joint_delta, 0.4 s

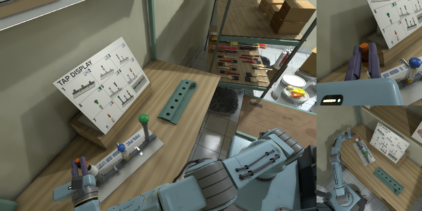R joints -55 62 -13 52 -119 103 -99, 654 406 258, 78 -61 12, -62 -78 2, 14. Torso joints 510. Camera 337 430 723, 33 -56 -76, -88 -47 -4

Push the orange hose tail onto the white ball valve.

R502503502505504497507486
